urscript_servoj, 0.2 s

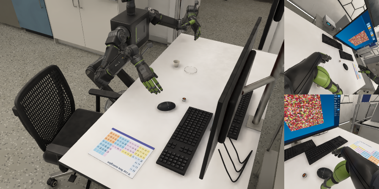R joints 23 62 21 110 54 -93 71, 472 -483 177, 48 38 -79, 59 -81 -2, 96, tips 15 -12 123, 21 106 124, 4 106 125, -13 107 122, -28 104 102. L joints 56 40 -25 118 86 -70 98, 444 51 249, -18 -96 -22, -93 9 37, 96, tips 15 12 123, 21 -106 124, 4 -106 125, -13 -107 122, -28 -104 102. Torso joints 290. Camera 925 -1484 994, -37 68 -63, 88 48 0
servoj([0.4052, 1.0881, 0.3597, 1.9202, 0.9354, -1.6229, 1.2330]) # right
rq_move(0) # right
set_thumb([0.015, -0.012, 0.123]) # right
set_index([0.021, 0.106, 0.124]) # right
set_middle([0.004, 0.106, 0.125]) # right
set_ring([-0.013, 0.107, 0.122]) # right
set_little([-0.028, 0.104, 0.102]) # right
servoj([0.9824, 0.6993, -0.4420, 2.0609, 1.4927, -1.2222, 1.7018]) # left
rq_move(0) # left
set_thumb([0.015, 0.012, 0.123]) # left
set_index([0.021, -0.106, 0.124]) # left
set_middle([0.004, -0.106, 0.125]) # left
set_ring([-0.013, -0.107, 0.122]) # left
set_little([-0.028, -0.104, 0.102]) # left
set_torso([0.290])

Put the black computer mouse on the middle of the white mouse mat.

servoj([0.4028, 1.1026, 0.2069, 1.8989, 0.8500, -1.5664, 1.1788]) # right
